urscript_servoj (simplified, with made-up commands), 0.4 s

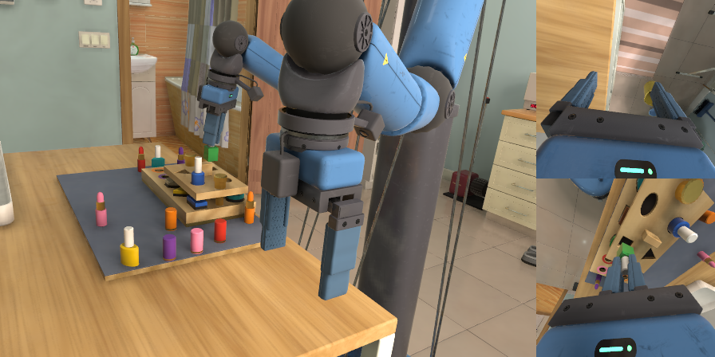R joints -14 -16 129 -10 -110 61, 328 -203 155, 10 -13 -99, 77 64 0, 14. L joints 23 21 91 1 -113 -23, 504 385 185, 0 0 -100, 0 100 0, 94. Torso joints 793. Base. Camera 761 705 409, -52 -79 -32, -85 53 7
right: servoj([-0.2457, -0.2717, 2.2601, -0.1745, -1.9267, 1.0571])
right: rq_move(218)
left: servoj([0.4070, 0.3694, 1.5835, 0.0111, -1.9655, -0.4024])
left: rq_move(0)
set_torso([0.793])
set_base([0.000, 0.000, 0.0000])

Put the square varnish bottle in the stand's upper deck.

right: servoj([-0.2429, -0.2788, 2.2258, -0.1611, -1.8925, 1.0641])
right: rq_move(225)
left: servoj([0.4076, 0.3688, 1.5843, 0.0115, -1.9657, -0.4029])
set_base([0.000, 0.000, 0.0001])
